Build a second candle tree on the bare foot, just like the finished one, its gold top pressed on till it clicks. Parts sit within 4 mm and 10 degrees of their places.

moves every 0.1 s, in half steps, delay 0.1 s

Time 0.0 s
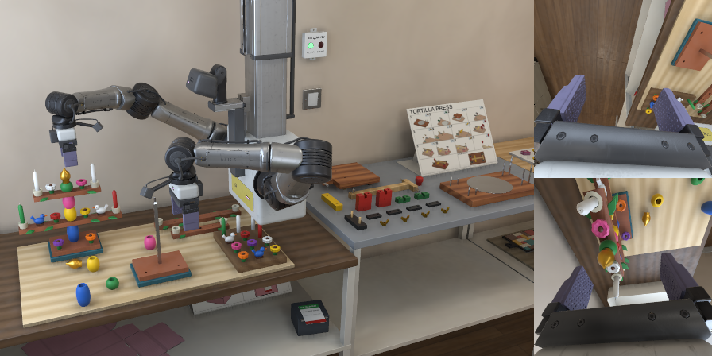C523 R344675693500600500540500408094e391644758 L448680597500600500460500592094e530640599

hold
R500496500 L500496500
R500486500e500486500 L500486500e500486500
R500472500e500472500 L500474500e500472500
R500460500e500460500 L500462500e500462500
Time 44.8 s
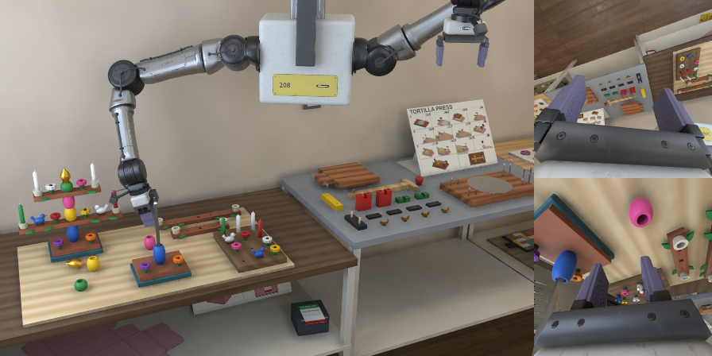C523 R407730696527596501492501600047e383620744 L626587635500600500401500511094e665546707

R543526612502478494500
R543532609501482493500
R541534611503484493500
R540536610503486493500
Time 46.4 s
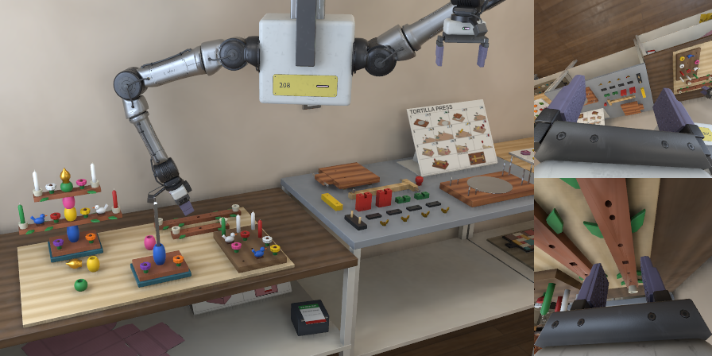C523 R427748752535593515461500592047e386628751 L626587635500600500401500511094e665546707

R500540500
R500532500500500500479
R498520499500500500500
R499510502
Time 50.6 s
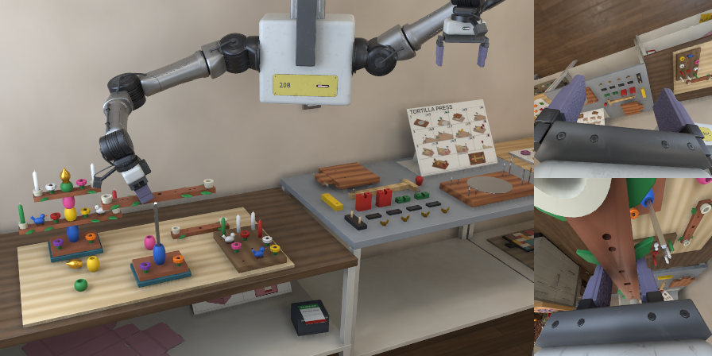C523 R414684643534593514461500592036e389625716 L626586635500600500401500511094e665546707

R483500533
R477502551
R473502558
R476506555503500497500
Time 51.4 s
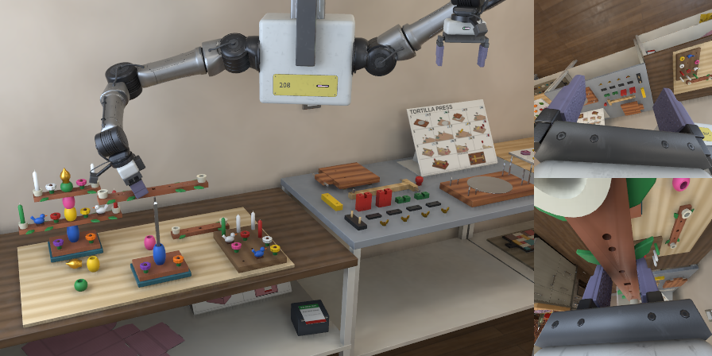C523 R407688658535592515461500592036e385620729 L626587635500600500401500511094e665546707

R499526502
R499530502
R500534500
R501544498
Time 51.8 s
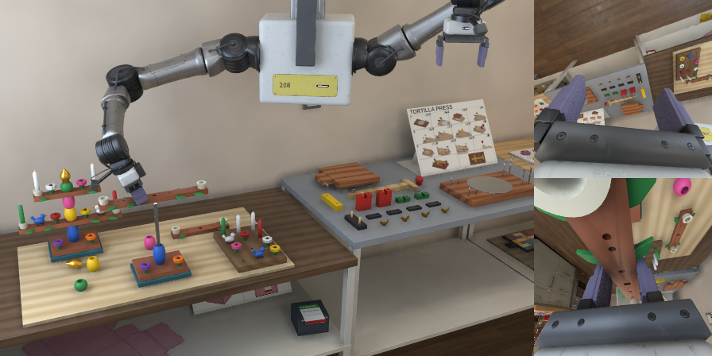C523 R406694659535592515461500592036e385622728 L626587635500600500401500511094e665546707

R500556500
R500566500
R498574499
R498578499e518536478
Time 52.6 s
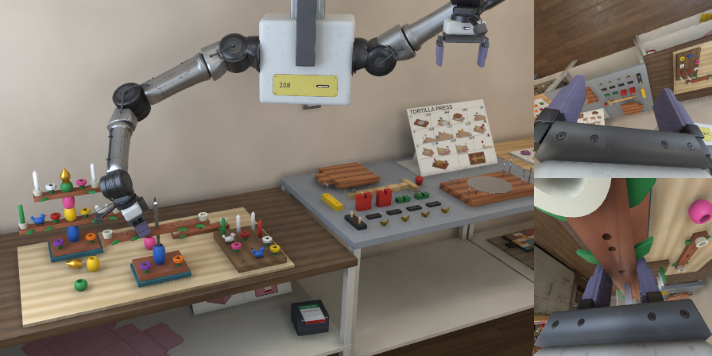C523 R407723659535592515461499592036e392637721 L626587635500600500401500511094e665546707

R500538500500500500513
R498522499
R498508499
R498502499500500500500
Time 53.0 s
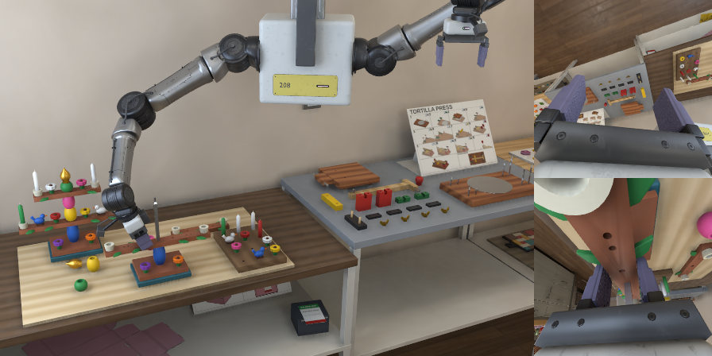C523 R407732659535593515461500592042e395642719 L626586635500600500401500511094e665546707

hold
R502500501
hold
hold
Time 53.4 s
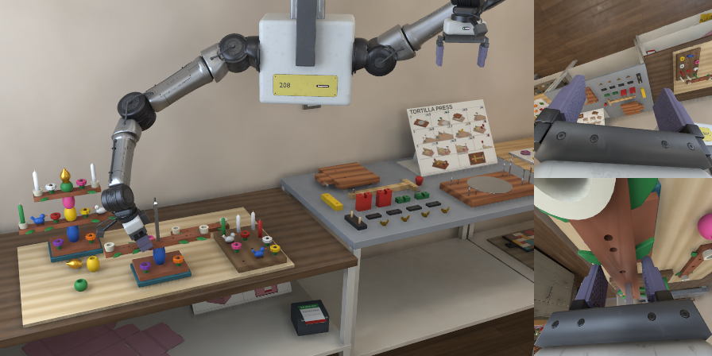C523 R407732659535593515461500592049e395643719 L626587635500600500401500511094e665546707

hold
R496486499499500502500
R487474500498500506509
R472468506495500516500
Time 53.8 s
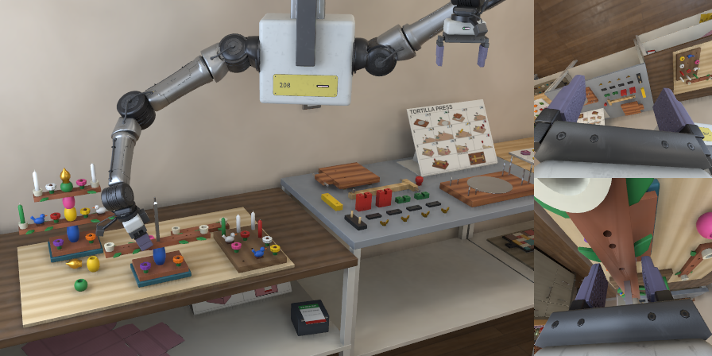C523 R406730659534593514461500592049e395642719 L626586635500600500401500511094e665546707

R459472516489500527500
R446482525483500540500
R437492534478500552500
R435500535477498556500
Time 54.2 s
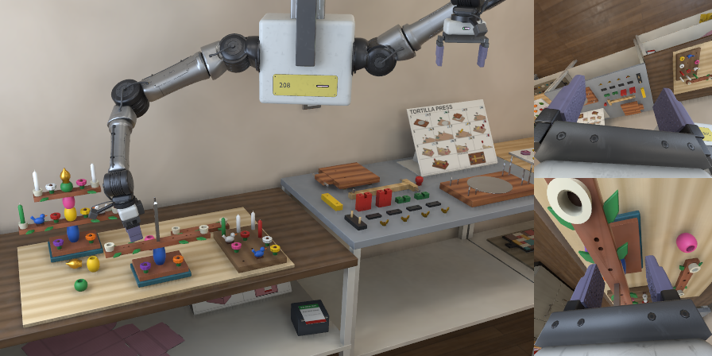C523 R396725663511599505461500592058e389634726 L626587635500600500401500511094e665546707

R436502531476498558500
R440506523473496558500
R445508517473492558500
R450512514473490558500
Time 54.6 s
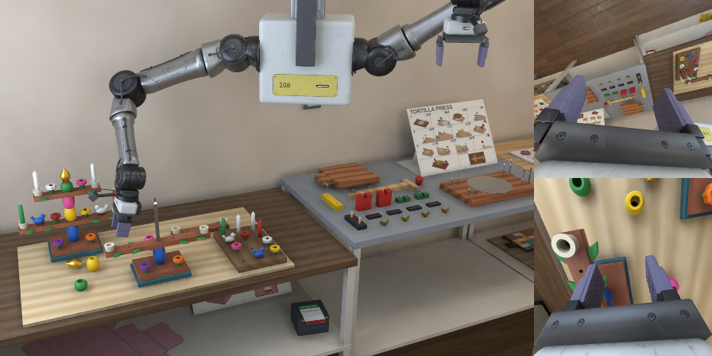C523 R383726669469594487459500591058e386628734 L626587635500600500401500511094e665546707

R454512506472490557500
R458516504472490557500
R459520503471494554500
R464534499474500551500
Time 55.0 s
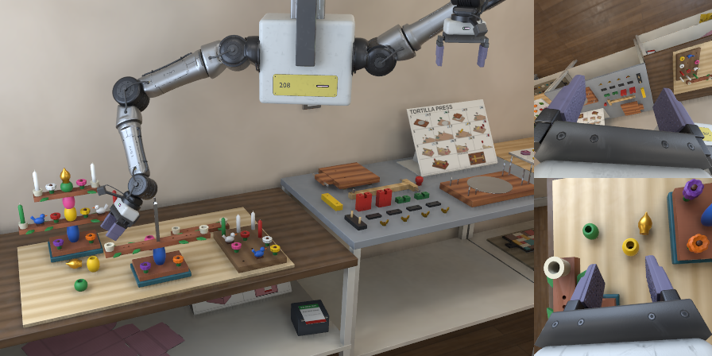C523 R374729670437570466453500588058e388634737 L626587635500600500401500511094e665546707

R468548495475506547500e546584473
R478554492481512539500
R486548491487514528500
R493530497
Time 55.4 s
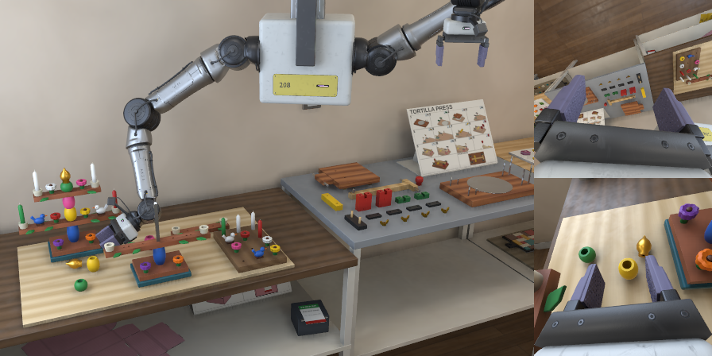C523 R368739669418542461458500591058e396650733 L626586635500600500401500511094e665546707

R496510499499504504500
hold
hold
R493512497
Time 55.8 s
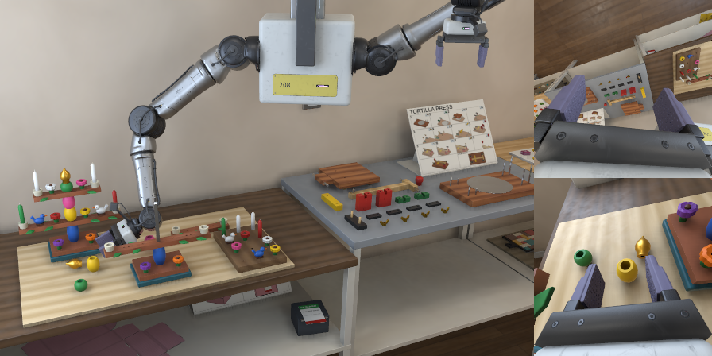C523 R367742669415538463460500592058e401655730 L626587635500600500401500511094e665546707

R484524495
R476536491
R473540489
R473538489
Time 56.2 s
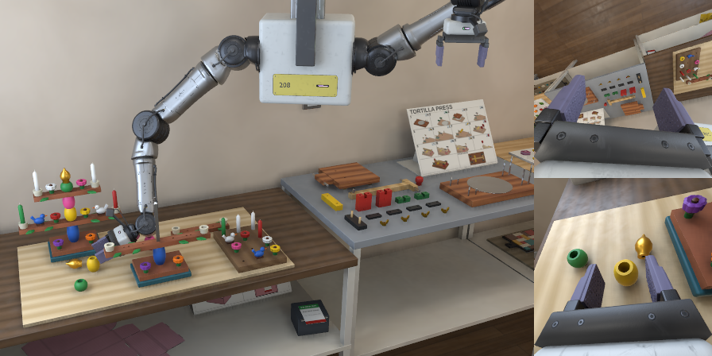C523 R363747668415538463460500592058e404659728 L626587635500600500401500511094e665546707

R475532490
R478522492
R482514493499500502475
R488508496
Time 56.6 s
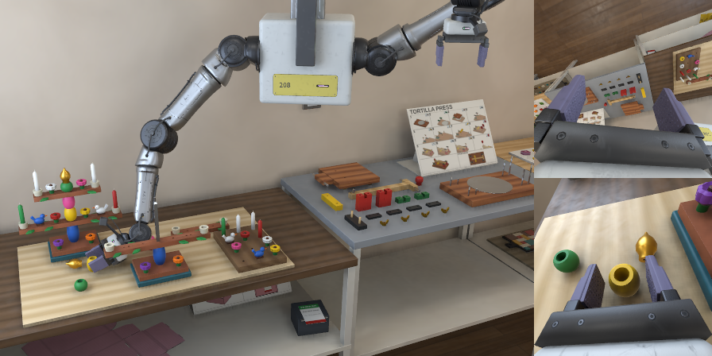C523 R358753666415538463460500592058e411665723 L626586635500600500401500511094e665546707

R497506497
hold
hold
R500500500
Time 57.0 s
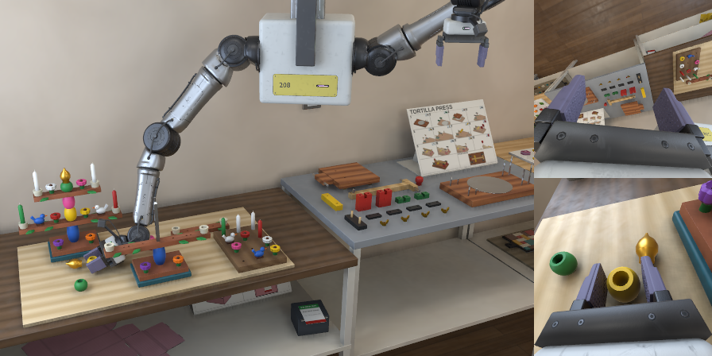C523 R357754665415537463460500592043e414667721 L626586635500600500401500511094e665546707

hold
hold
hold
R502484501
R504464501500498500500
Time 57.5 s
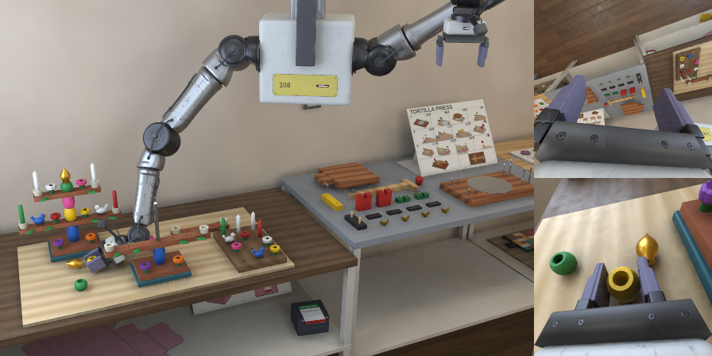C523 R357754665415537463460500592039e414667721 L626586635500600500401500511094e665546707

R511438506500492500500
R524422512500486500500
R540408517500478500500
R552402519500472500500
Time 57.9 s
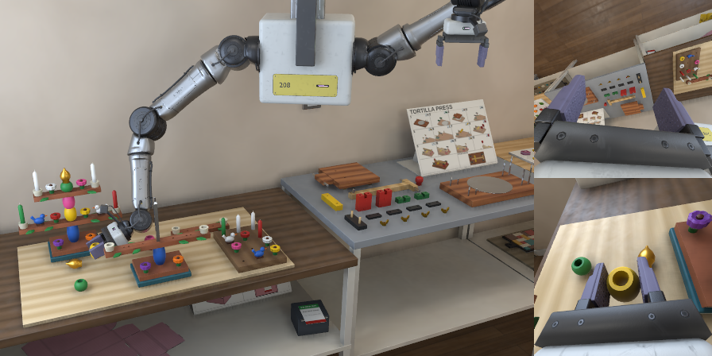C523 R361740667418538457454500589039e401656729 L626587635500600500401500511094e665546707

R558398521500466500500
R560396521499460502500
R562396522499454502500
R562398525499452502500
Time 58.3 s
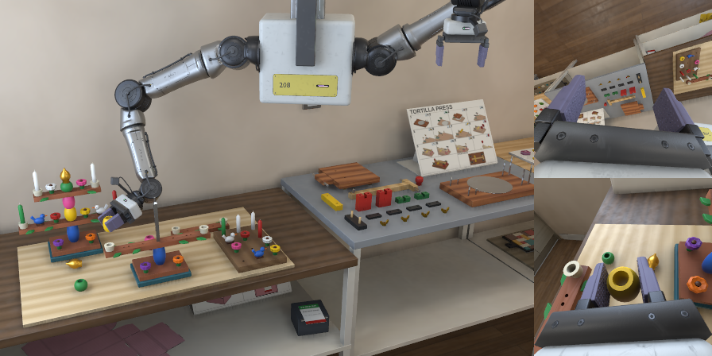C523 R374719671432538438433500574039e388636741 L626586635500600500401500511094e665546707

R562396525499454502500
R562396525500460500500
R561400524500466500500
R556406523498472499500
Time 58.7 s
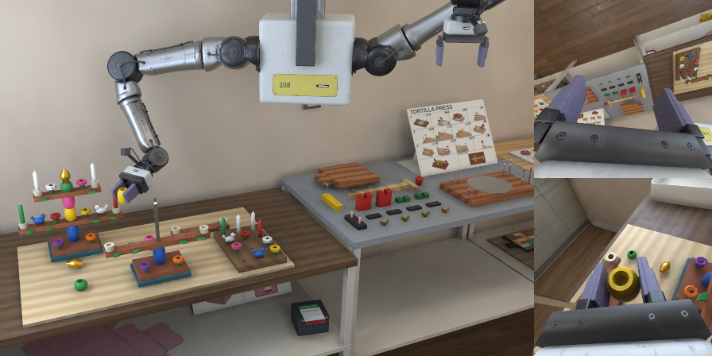C523 R387697677453538420414500550039e382614749 L626586635500600500401500511094e665546707

R546420519498480499500
R534440515500486500500
R521468506
R509488502
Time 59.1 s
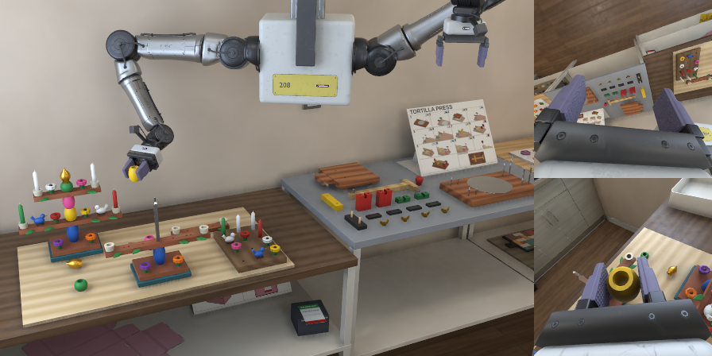C523 R396682681464538414408500538039e382597753 L626587635500600500401500511094e665546707

hold
hold
hold
hold
R509502486
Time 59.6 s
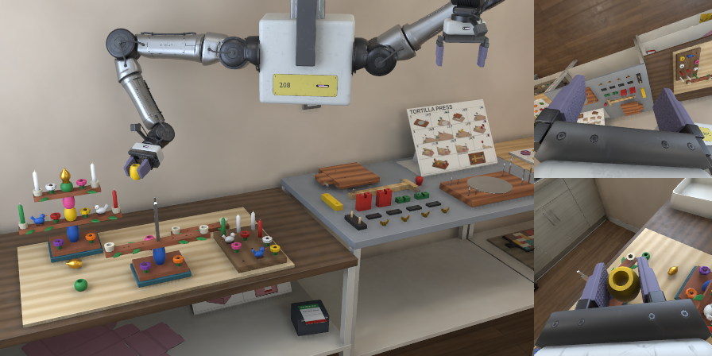C523 R396681681465538414408500538039e382596753 L626586635500600500401500511094e665546707

R521502471
R535502457
R542502449
R547502443502498501500
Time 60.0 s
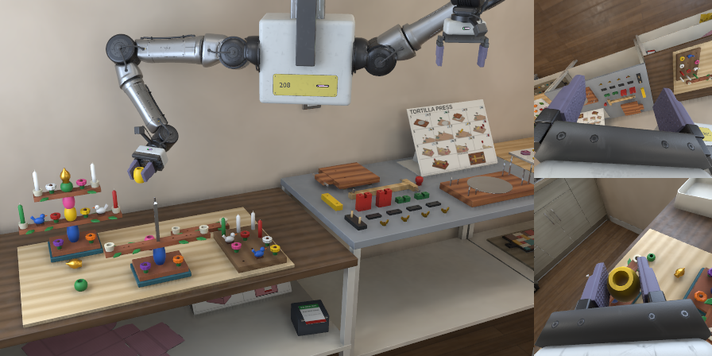C523 R402682674465538414408500538039e381600752 L626587635500600500401500511094e665546707

R548502441
R544506446
R537508455
R525514469
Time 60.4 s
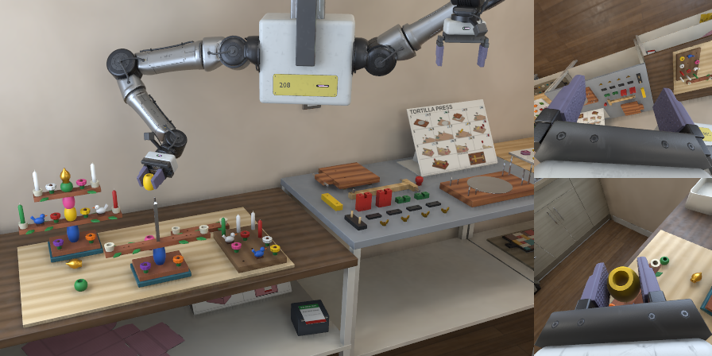C523 R411683662465538414407499538039e382612747 L626586635500600500401500511094e665546707

R515520481
R506526492
R501528498e504518488
R500530500
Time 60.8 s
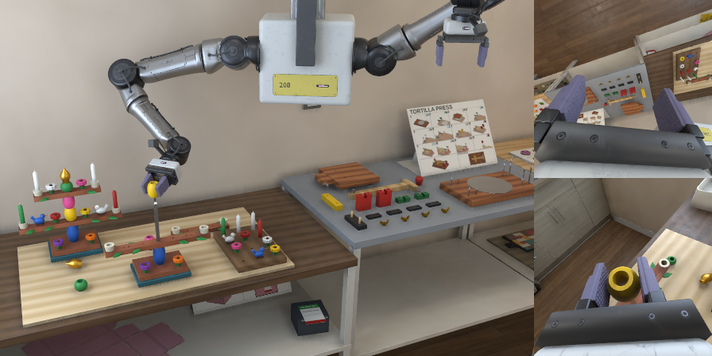C523 R414687659465538414407499537039e383620744 L626586635500600500401500511094e665546707

R498530499
R500538500
R500546500
R499560502
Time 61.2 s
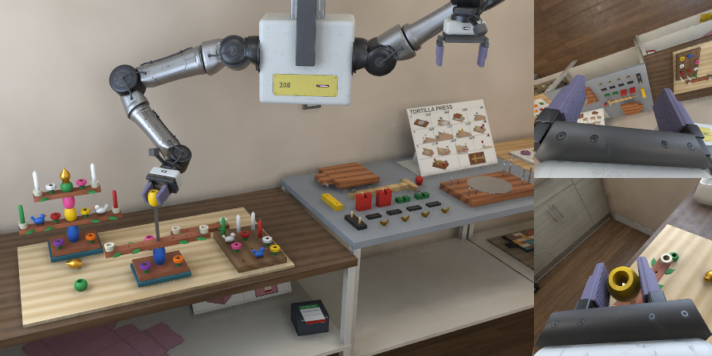C523 R414695659465538414407499537039e384625742 L626587635500600500401500511094e665546707

R500570503
R502578501502500501500
R500578500
R500572500
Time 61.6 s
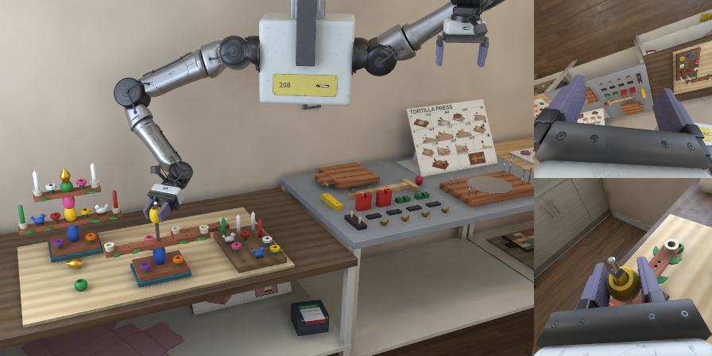C523 R414710659465538414407499537039e388634740 L626587635500600500401500511094e665546707

R500564500
R500552500
R500538500500502500514
R499522502
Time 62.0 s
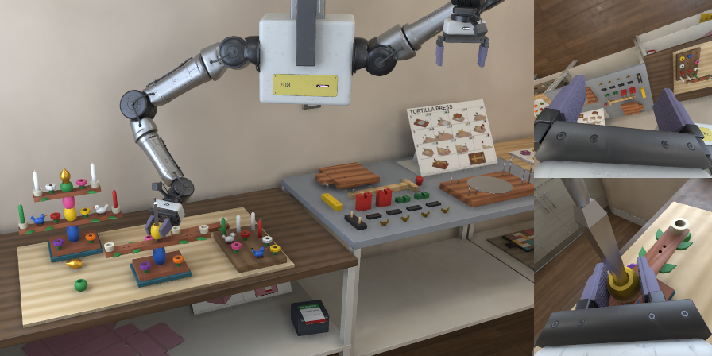C523 R414723659465538414407499537039e392644739 L626586635500600500401500511094e665546707

R500510500500500500500
hold
hold
hold
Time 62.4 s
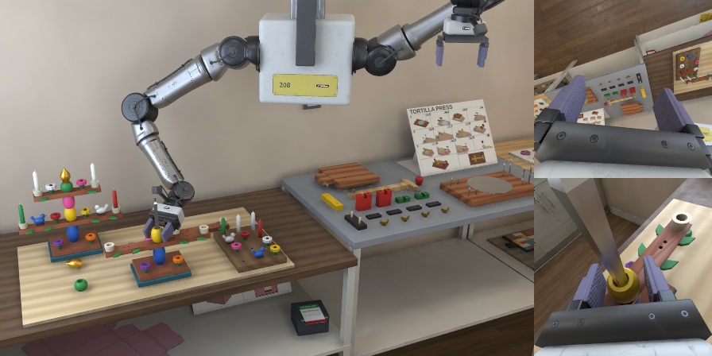C523 R414725659465538414407499538053e394646738 L626586635500600500401500511094e665546707

hold
hold
R506494515e494490501
R510488532500502500500
R511484547500508500500
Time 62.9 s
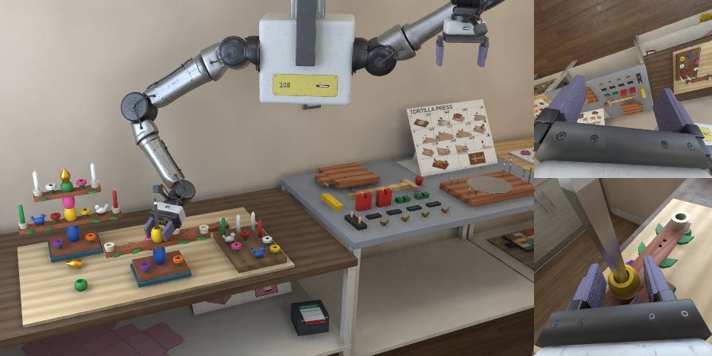C523 R415724661465538415407499538053e393646738 L626586635500600500401500511094e665546707

R506484559500518500505
R498494573500532500500
R483512584500544500500
R475538594498552499500
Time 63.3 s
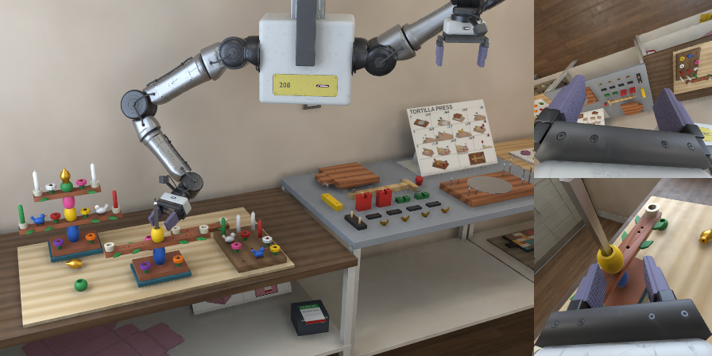C523 R415722674450538422415499553055e392644743 L626587635500600500401500511094e665546707

R470556600498556499500
R473566599499556502500
R474568592499554502500
R481560574500544500500e532544511
